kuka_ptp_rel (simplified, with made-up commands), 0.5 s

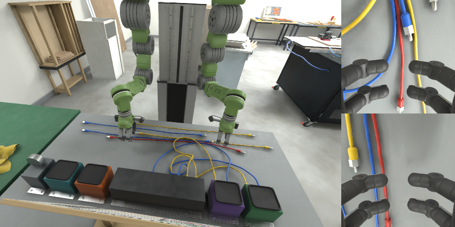R joints 3 -28 29 105 131 133 126, 343 -211 53, 0 0 -100, 100 3 0, 23, tips 18 -19 130, 18 20 131, -18 19 131, -18 -19 130. L joints 19 -20 4 124 127 138 94, 302 272 55, 0 0 -100, -97 25 0, 23, tips 18 20 131, 18 -20 131, -18 -19 131, -18 19 131. Torso joints 808. Base. Camera 899 58 662, -79 -8 -61, -12 99 3

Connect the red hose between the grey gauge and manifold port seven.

R: PTP_REL {A1 1.69, A2 -0.01, A3 -0.01, A4 -0.42, A5 -0.23, A6 0.34, A7 -0.21}
R: GRIP(22.6)
L: PTP_REL {A1 0.60, A2 -0.25, A3 -0.36, A4 0.02, A5 0.44, A6 -0.79, A7 1.45}
L: GRIP(23.0)
